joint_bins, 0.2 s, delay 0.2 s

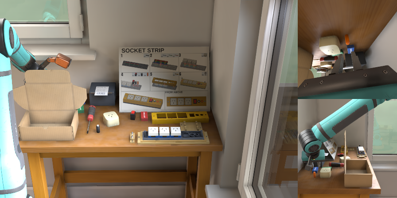R joints -49 12 112 -46 65 112, 601 397 70, 49 -43 -76, 64 77 -2, 25. Base. Camera -409 -989 918, 68 57 -47, 64 -77 0

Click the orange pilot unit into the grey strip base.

128 128 128 128 128 129 57 128 128 128
